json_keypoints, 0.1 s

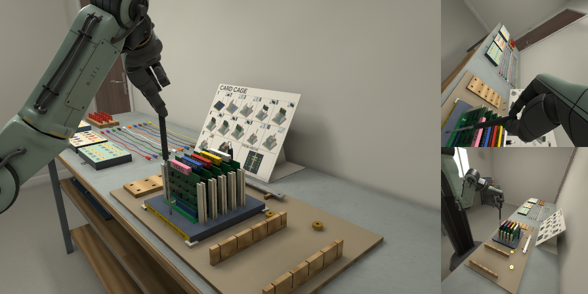R 487 104 305, 41 4 -91, 15 98 11, 0, tips 20 43 149, 23 69 150, 8 54 76, -13 52 67. Base. Camera 236 -585 447, 48 82 -32, 86 -51 -4
{"arm": {"points": [437.5, 99.2, 414.1, 485.2, 93.9, 303.7, 488.3, 113.6, 305.9], "thumb": [19.8, 42.9, 148.6], "index": [22.6, 69.1, 150.4], "middle": [8.0, 53.6, 76.0], "ring": [-13.5, 52.1, 67.0]}, "base": [0.0, 0.0, 0.000]}

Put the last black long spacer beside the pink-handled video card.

{"arm": {"points": [437.6, 99.1, 409.0, 485.2, 93.9, 298.5, 488.4, 113.7, 300.8], "thumb": [22.9, 58.9, 143.5], "index": [24.5, 54.2, 145.3], "middle": [8.0, 53.8, 76.4], "ring": [-13.5, 52.1, 67.1]}, "base": [-0.1, 0.0, 0.000]}
